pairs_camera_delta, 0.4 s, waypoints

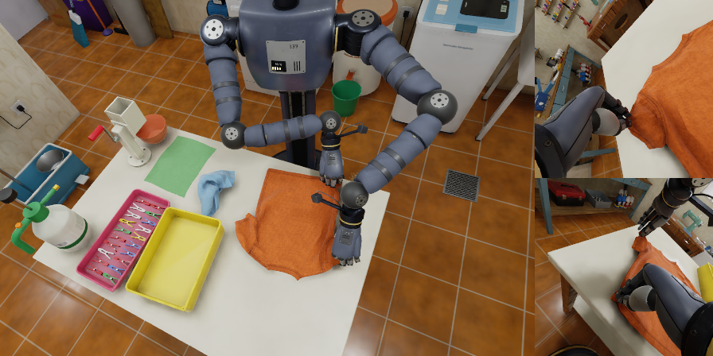R 247 13 1099, 22 53 82, -8 84 -53, 0, tips 13 44 124, 22 46 124, 1 51 126, -13 47 121, -28 49 109. L 225 234 946, 23 54 81, 36 -82 45, 0, tips 14 -39 125, 21 -53 126, 3 -50 127, -13 -47 122, -28 -49 109. Base. Camera 1879, -12 -53 -84

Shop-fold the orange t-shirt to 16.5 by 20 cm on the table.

R: position x=-30 y=-18 z=-18 rotation rx=-2.8 ry=+8.6 rz=-5.0 thumb thumb_x=+7 thumb_y=+35 thumb_z=-19 index index_x=-4 index_y=-17 index_z=-9 middle middle_x=+3 middle_y=-11 middle_z=-6 ring ring_x=+0 ring_y=+0 ring_z=+0 little little_x=+0 little_y=+0 little_z=+0 | L: position x=-66 y=-35 z=-28 rotation rx=-2.8 ry=+10.5 rz=-6.2 grip=+1 thumb thumb_x=+5 thumb_y=-38 thumb_z=-20 index index_x=-2 index_y=+22 index_z=-10 middle middle_x=+1 middle_y=+13 middle_z=-7 ring ring_x=+0 ring_y=+0 ring_z=+0 little little_x=+0 little_y=+0 little_z=+0 | base forward=+0 left=+0 turn_left=+0.0
